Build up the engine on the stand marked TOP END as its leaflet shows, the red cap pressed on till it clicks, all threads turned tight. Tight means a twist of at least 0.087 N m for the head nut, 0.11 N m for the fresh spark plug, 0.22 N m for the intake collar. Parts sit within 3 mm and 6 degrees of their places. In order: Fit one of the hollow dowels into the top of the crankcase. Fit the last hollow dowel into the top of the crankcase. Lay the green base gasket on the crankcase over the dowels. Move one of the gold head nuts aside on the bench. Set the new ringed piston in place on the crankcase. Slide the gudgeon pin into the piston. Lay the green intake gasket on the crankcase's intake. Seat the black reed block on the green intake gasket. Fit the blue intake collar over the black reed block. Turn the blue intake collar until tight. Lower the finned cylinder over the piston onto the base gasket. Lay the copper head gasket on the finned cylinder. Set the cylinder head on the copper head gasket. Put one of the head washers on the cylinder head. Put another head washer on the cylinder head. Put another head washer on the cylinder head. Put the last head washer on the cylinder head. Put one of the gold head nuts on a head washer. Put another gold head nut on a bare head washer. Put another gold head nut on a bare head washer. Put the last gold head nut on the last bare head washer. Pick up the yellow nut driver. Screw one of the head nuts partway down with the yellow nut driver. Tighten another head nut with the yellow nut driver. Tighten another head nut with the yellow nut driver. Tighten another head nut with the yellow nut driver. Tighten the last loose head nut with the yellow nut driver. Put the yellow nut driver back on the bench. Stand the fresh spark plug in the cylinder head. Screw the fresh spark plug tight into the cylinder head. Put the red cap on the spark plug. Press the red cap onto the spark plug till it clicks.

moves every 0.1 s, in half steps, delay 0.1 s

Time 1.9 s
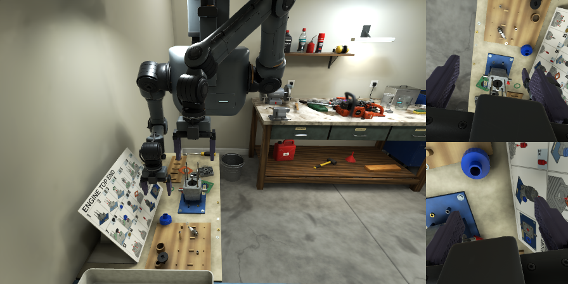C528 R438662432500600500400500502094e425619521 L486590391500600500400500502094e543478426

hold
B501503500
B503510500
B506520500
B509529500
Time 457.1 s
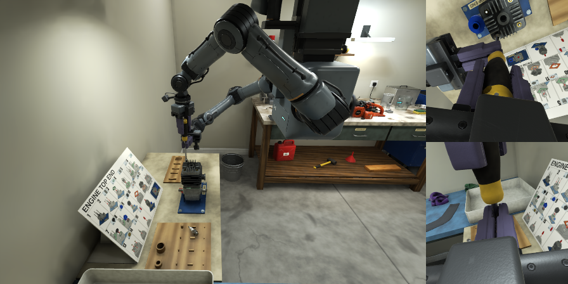C528 R467618462481500402402500519006e537591579 L468602465500600500440500420033e515500409

L499500501
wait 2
R501500499500500500511 L499500501500494500490
L500502500500488500500
L500502500
R501498499 L500500500500496500500
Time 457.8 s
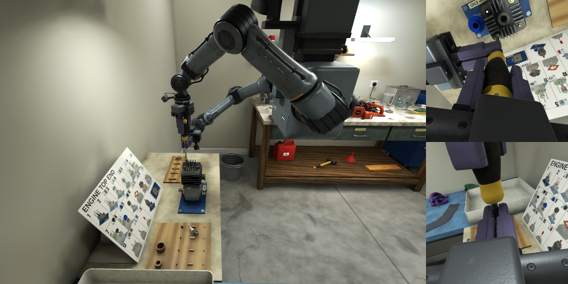C528 R467618463481500402402500519007e537591579 L468602465500600500443500418033e514501409

R500490500 L500492500
R499480501 L500480500
R499468501 L500466500
R500462500 L500462500500494500500
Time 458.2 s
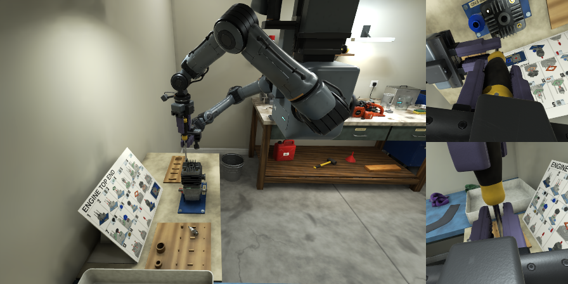C528 R467616462481500402402500519017e537591580 L468600465500600500445500417033e515500409

R500472500 L500470500500470500500
R500486500 L500484500500442500500
L500494500500418500500
L499498501500404500500
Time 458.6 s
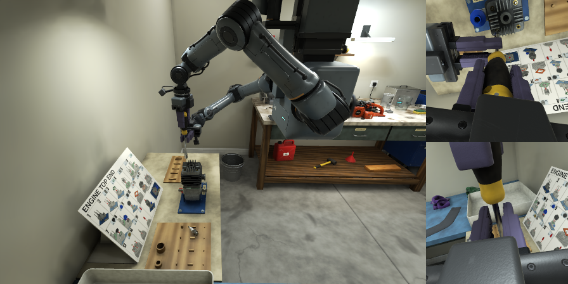C528 R467610462481500402402500519017e537589581 L468594465500600500465500406033e516499407

L500500500500398500500
L500500500500398500500e484520490
R500498500 L500498500500398500500
L500498500500398500500
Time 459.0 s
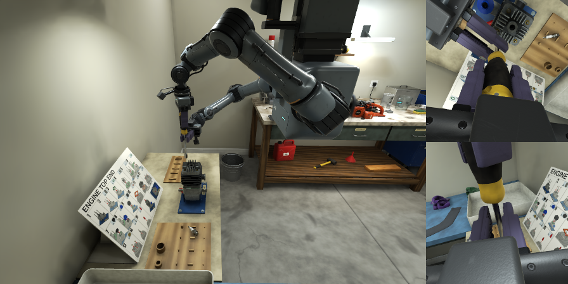C528 R467610462481500402402500519017e537589581 L468593465500600500539500408033e511504404

L500500500500398500500
L500500500500398500500e487518496
L500500500500398500500e497504500
L500500500500398500500e501498501
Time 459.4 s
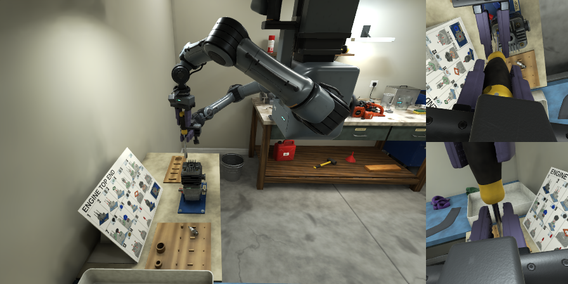C528 R467609462481500402402500519017e537589581 L468593465500600500592500461033e508509402

L500498500500398500500e500500503
L500498500500398500500e501498501
L500500500500398500500e500500500
L500500500500400500500e500500500
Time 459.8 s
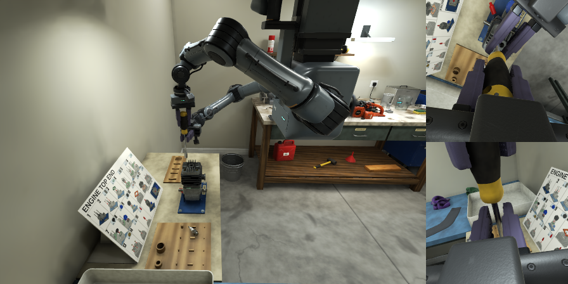C528 R467609462481500402402500519017e537589581 L468593465500600500593500537033e508508403

L500498500500408500500
R500498500 L500498500500422500500e501498501
L500500500500444500500
L500498500500464500500
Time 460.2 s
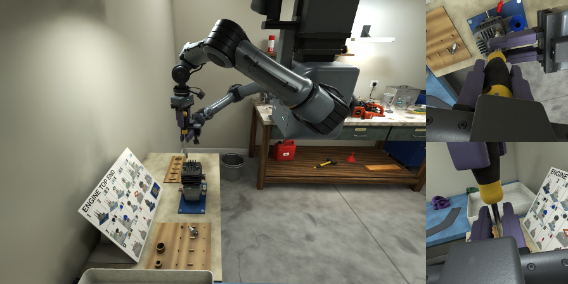C528 R467609462481500402402500519017e537588581 L468593465500600500548500587033e508509403

L500500500500480500500e500500497
hold
hold
hold
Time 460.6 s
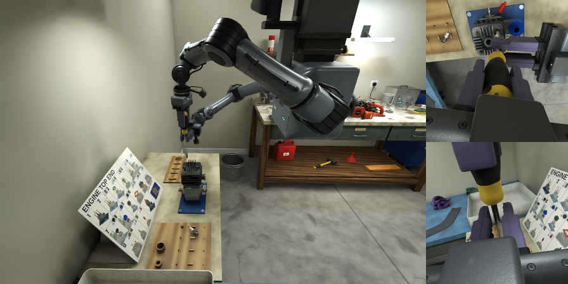C528 R467609462481500402402500519017e537588581 L468593465500600500532500595033e508509403

R499500499500500500483
hold
R500500500
hold
L500498500
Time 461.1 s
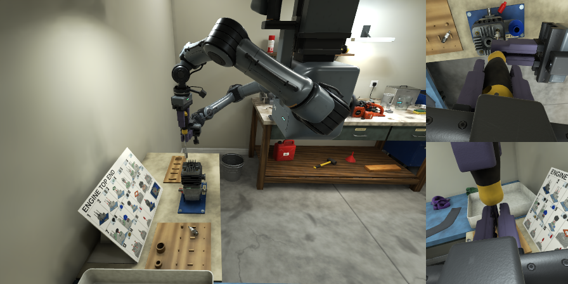C528 R467609462481500402402500519007e537588581 L468593465500600500532501595033e508509403

hold
hold
hold
L500500500500500500519
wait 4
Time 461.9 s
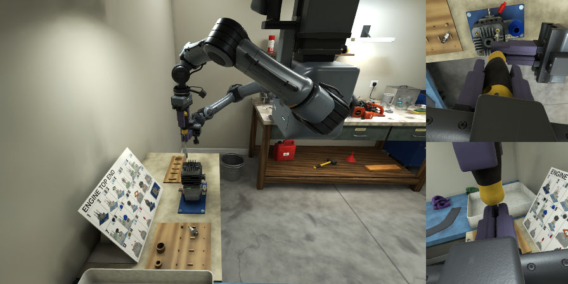C528 R467609462481500402402500519006e537588581 L468593465500600500532500595035e508509403

hold
hold
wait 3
L500486500
L500470500
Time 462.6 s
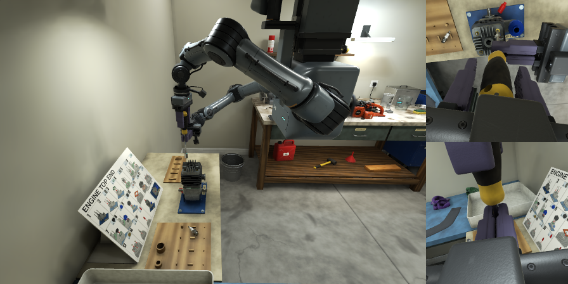C528 R467609462481500402402500519006e537588581 L468593465500600500532500595052e508509403

L500448500
L501434499e531458505
L504428484503506500500e541446495
L508434466503512500500e536454471
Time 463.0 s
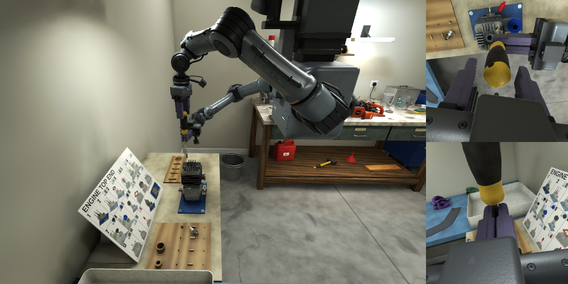C528 R467609462481500402402500519006e537588581 L468581464499600500533500594052e512503404

L514456436504522498500e524466432
R499498501 L521480412506532500500e520476398
R496498510504500504500 L523502400507536501500e520490381
R492498523510500507500 L525516402507538501500e523502383
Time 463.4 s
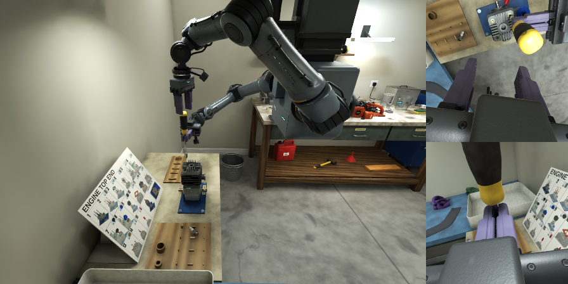C528 R467609463481500402402500519006e537588581 L471573449499600504551497586052e518495389

R488500541520498514500 L523530406507538501500e517518386
R489510555529496519500 L522544408507536501500
R490530571537494525500 L522554413507534501500
R499554579542492529500 L521560417507534504500
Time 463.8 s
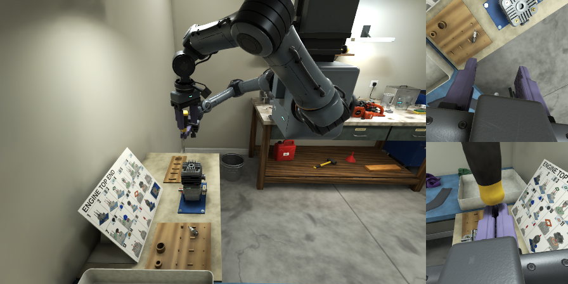C528 R465611473482515403403484516006e538581585 L477580428500599510573493568052e522498364

R503568583545488529500 L519564419507534504500
R506574583543486527500 L519564419507534504500
R506576583543482527500e502466510 L518564420506534506500
R510578582544480526500e499468507 L519564422506534506500e528566422
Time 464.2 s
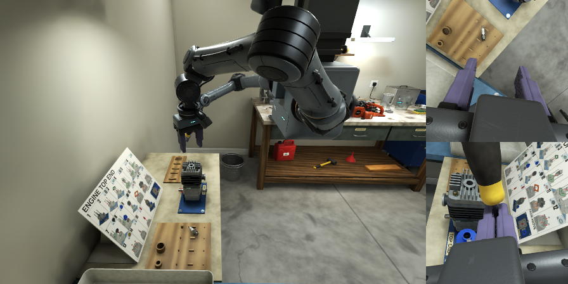C528 R465626491484542411408461498006e541573590 L481594410500599516588493547052e528507345

R509576583546478524500 L518564420506534506500e531584419
R509576586544476523500 L519566416506534506500e539584424
R510574585543472522500 L519564419507534507500
R509574586543470519500 L518562423507532507500e551568444
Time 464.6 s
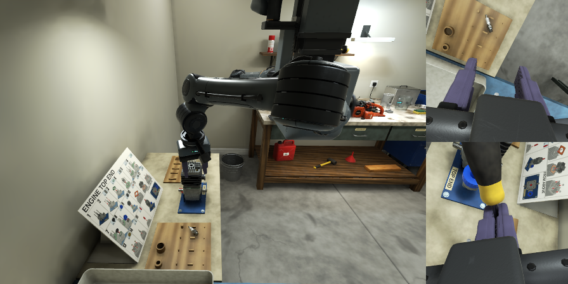C528 R468643510488567427420450467006e541567591 L485609393500598521597495522052e535524328

R509574586541468517500 L515554432504528507500e546562455
R509574586541466515500 L513544443504524507500e540544469
R509574586541464512500 L510532460503518506500
R508572585540464510500 L506520473501510501500
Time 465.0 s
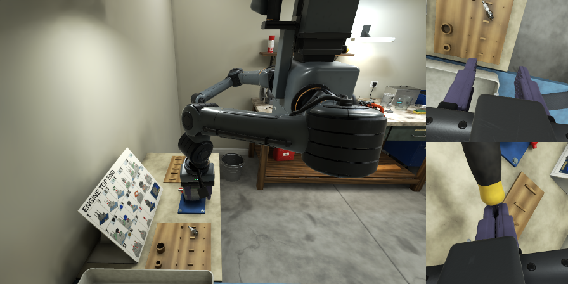C528 R470659529494586449438457434006e537565589 L489620379500597526600499502052e546536318

R508572588540462508500 L501510487500504500500
R509570589538462506500
R509568586537462502500e468506475
R510568585537462499500e463506470
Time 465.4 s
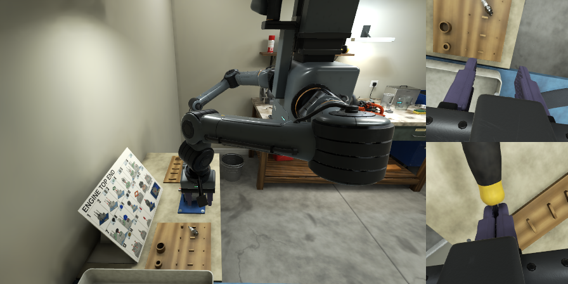C528 R472675548500597475463477410006e532566585 L489622376500597526600500499052e548539316

R507558573531464499500
R507550559525472497500
R504546537517484497500
R502542516507492498500
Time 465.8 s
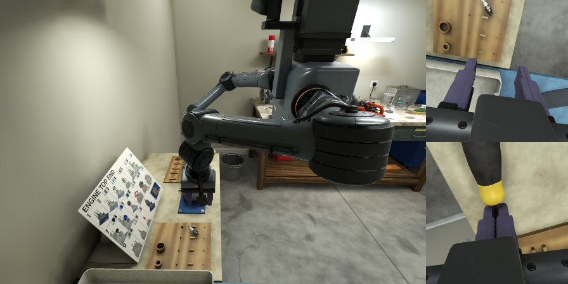C528 R473688563506600497485498401006e525569579 L489622376500597526600500499052e548538317

R500532506
R500520500
R499508499
R500502500500500500500
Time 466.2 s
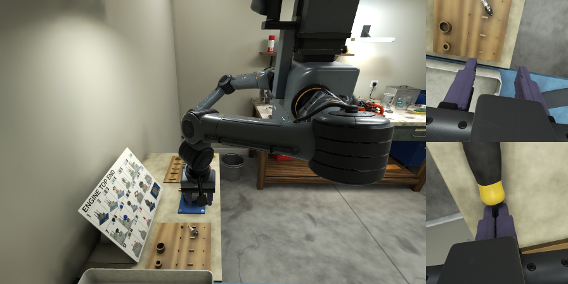C528 R473694564506600499488500401006e522573576 L489622376500597526600500499052e548538317

hold
hold
R500502500500500500518
hold
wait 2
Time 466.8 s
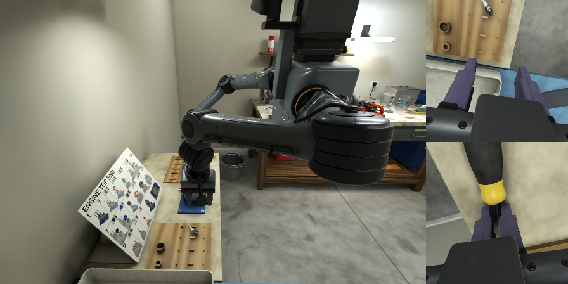C528 R473694564506600499487500401020e522573575 L489622376500597526600500499052e548538317

hold
hold
hold
hold
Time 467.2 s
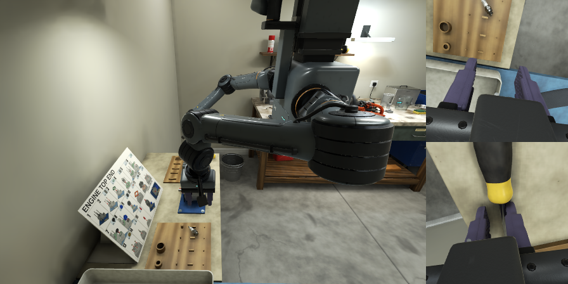C528 R473694564506600499488500401024e522573575 L489622376500597526600500499052e548538317

R500486500 L499512504499496499482
R501470499 L497526511497492497500e483514503
R503452497500508500500 L493544521494486497500e469516509
R507438490497518500506 L491562527493480496500e455508521
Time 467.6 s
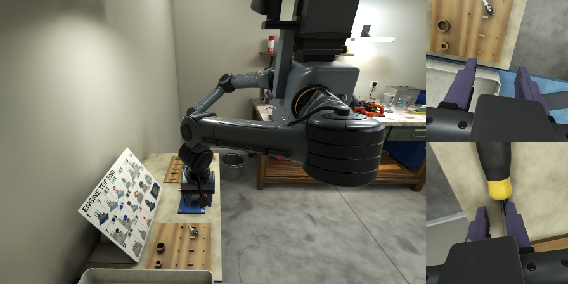C528 R474690564506600499487500401024e523571577 L489626378501597524600499503052e546540317

R514426480494534500500 L488578536491474495500e443520528
R522418468494548500500 L487588540489470495500e434532531
R525410463493558499500 L487592543487468496500e427534544
R526404458491564497500 L485594544489468497500e428530550
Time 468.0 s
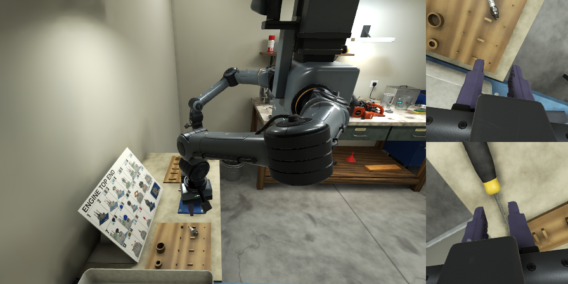C528 R477672558504600494459496409030e530564585 L486643386501599517597495524034e533544323

R530404460491564495500 L487596543490468496500
R526402458490564493500 L485594541489466497500
R527404460490564493500 L488594541487468499500
R527402460488564492500 L488590541490468499500e448554566
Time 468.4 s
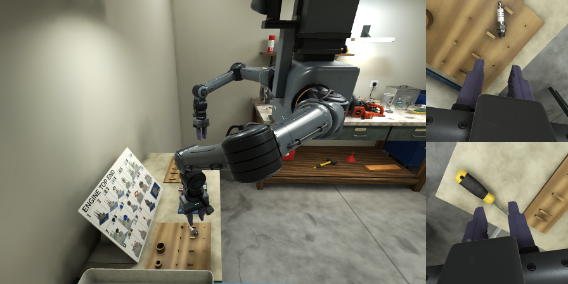C528 R483651550502599486421493439030e540557592 L483665395500600508588496548034e517553336

R527406460488562489500 L488580536492472500500e458546562
R525410460490560488500 L489566529492478500500
R522422466491552489500 L493546521494484500500
R518436473491542492500 L495530514496490502500
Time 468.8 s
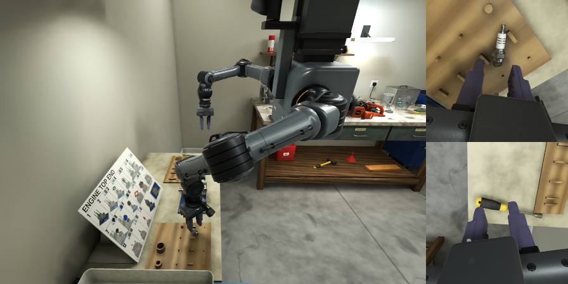C528 R489631541500598478402496482030e548553596 L481681403500600501577499564034e508564349

R512456478493528493500 L497514506497494500500
R508472486497518494500e503484500 L500504503500498500500
R504488493e499490499 L500498500
R500496497499502499500
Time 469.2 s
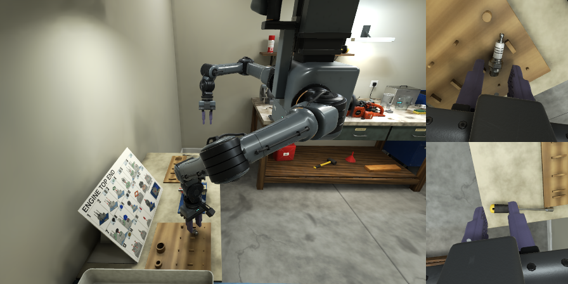C528 R491622537499597475400500501030e551550597 L480684404500600500574500567034e506567353

R500502500
hold
L500502500
L499508499499500499500
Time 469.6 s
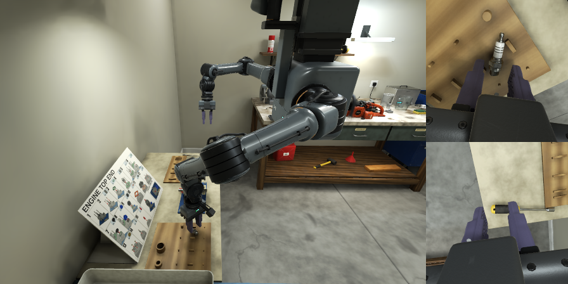C528 R492622537500597474400500501030e551550597 L480684404500600500575500567034e506567353

L501518499
L501522499499500499500
L501522499
L500518500
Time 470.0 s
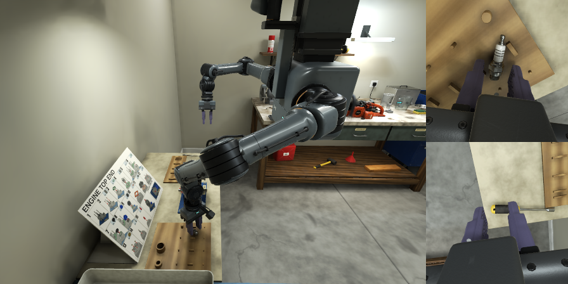C528 R492622537500597474400500501030e551550597 L480688404501600499575500567034e506569354

L500514500
L500508500
hold
hold
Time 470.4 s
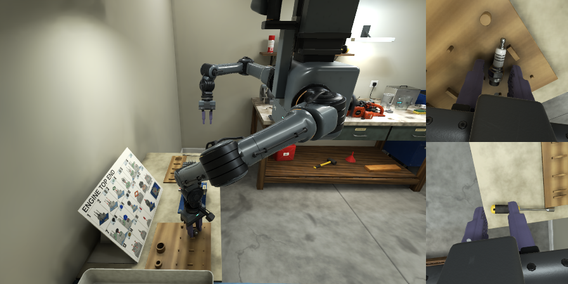C528 R491622537500597474400500501030e551550597 L480690404501600499575500567034e506571355

L500500500500500500478
hold
hold
hold
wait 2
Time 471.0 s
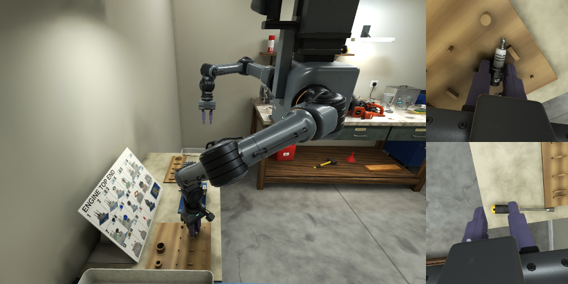C528 R491622537500597474400500501030e551550597 L480690404501600499575500567020e506571355

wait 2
L500488500
L497472500500502500500
L484460499500508500500
L469456498500518500500
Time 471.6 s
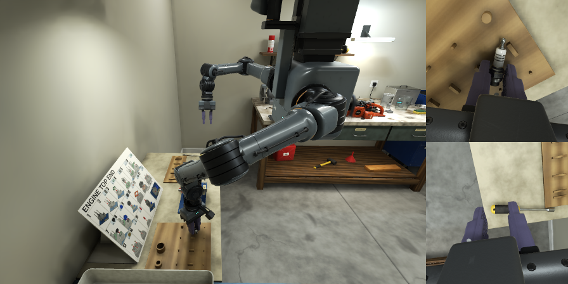C528 R491622537500597474400500501030e551550597 L480686404501600499576500566020e506570354

L442462497500530500500e483466520
L419474498500538500500e477472539
L408490498500542500500e478490546
L408506495501542501500e476504554
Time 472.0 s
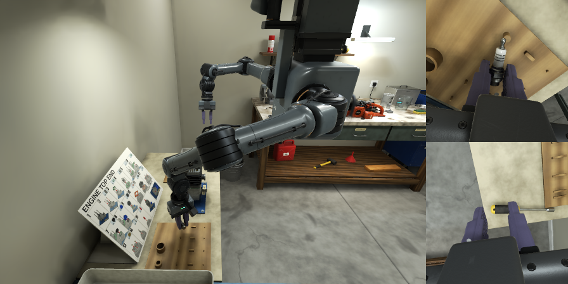C528 R491622537500597474400500501030e551550597 L466679403501600499589500546020e503563358

L426524496501536501500e481514554
L445534500501528501500e490532546
L472542501500518503500e498542528
L490538499499508501500e503536517
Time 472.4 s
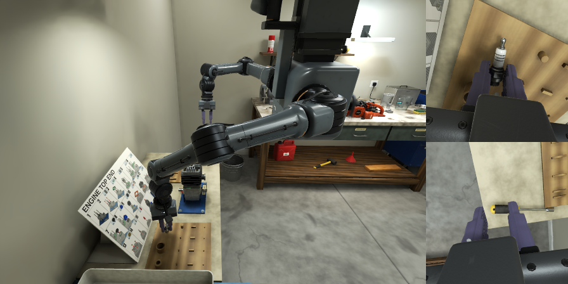C528 R491622538500597474400500501030e551550597 L451685403500600500597500522020e499567370

L497526497e503520511
L499516499
L500508500
hold
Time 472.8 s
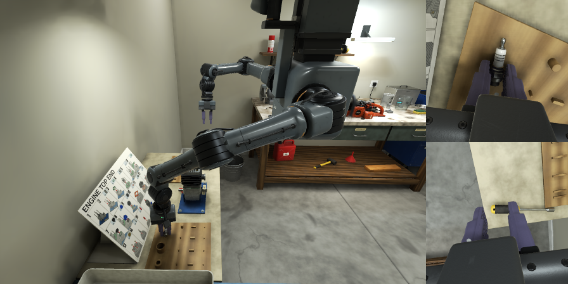C528 R491622537500597474400500501030e551550597 L450690402500600500598500520020e499572373

hold
L503502500501500499510
L503502500500500500508
L501502501500500500500
hold
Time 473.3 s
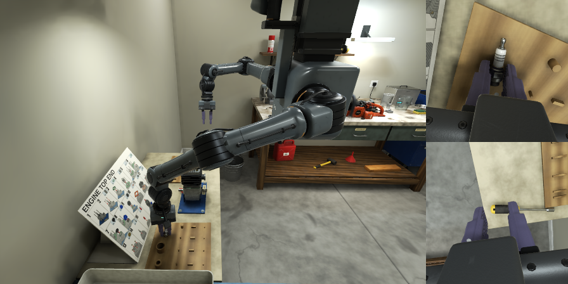C528 R491622537500597474400500501030e551550597 L450690402500600500598500520021e499573373

hold
hold
hold
hold
L500486500
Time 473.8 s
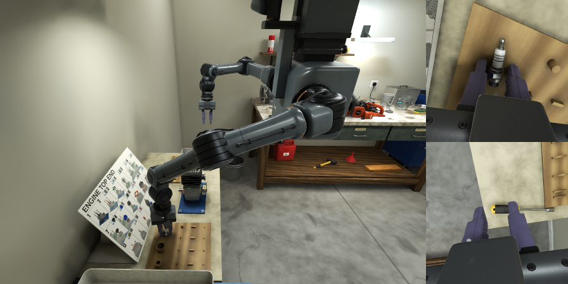C528 R491622537500597474400500501030e551550597 L450691403500600500598500520028e499573373

L503468497500500500503
L514450488503502500500
L528438480506504500500
L540426469508506500500
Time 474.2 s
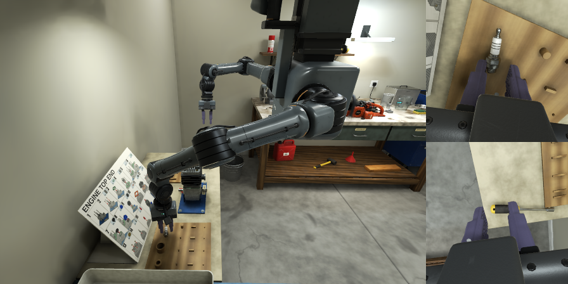C528 R491622538500597474400500501030e551550597 L453682401500600501598500519029e500568368

L549416466510508498500
L553412465511510500500e545434410
L553414465511510500500
L554414463510508498500
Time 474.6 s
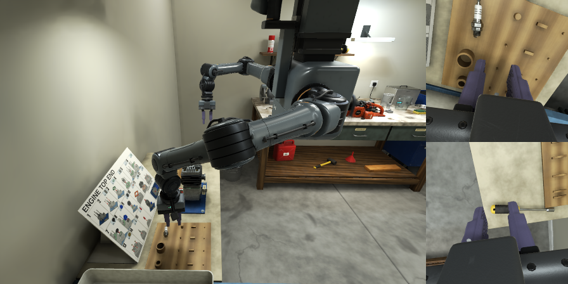C528 R491622537500597474400500501030e551550597 L463664394499600509599499513031e508555348

L554414463510508498500
L551412463511510500500
L551414463511510500500
L553414465510508501500
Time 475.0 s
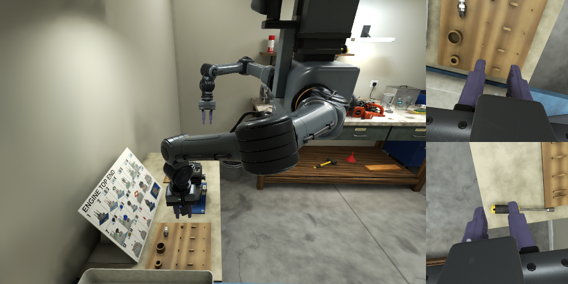C528 R491622537500597474400500501030e551550597 L475645386500599517600499506031e523545331

L553416465510508501500e584478447
L547424468508508500500
L538436472508506500500
L526454481506504500500
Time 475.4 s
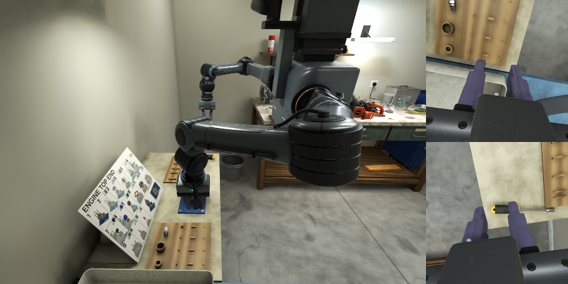C528 R491622537500597474400500501030e551550597 L486627379499597523600500500031e541541319

L517470488504504498500
L508486494501502499500
L503496497
hold
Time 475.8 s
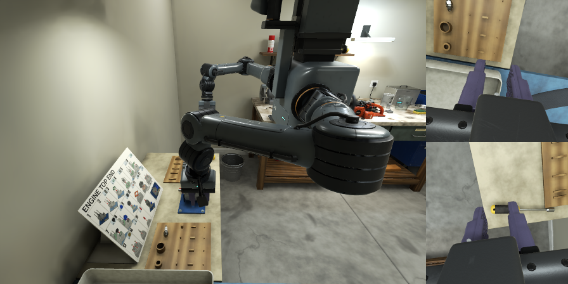C528 R491622537500597474400500501030e551550597 L489622376500597526600500499031e548542316

hold
B500499500
B500490500
B501475499
B501461498
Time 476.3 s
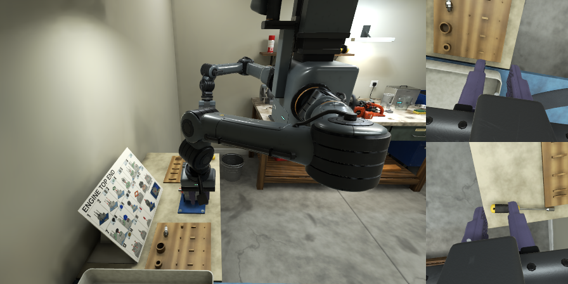C528 R491622540500597474400500501030e551550598 L489621378500597525600500499031e548542317

B501455498
B501458498
B501470498
B501487499
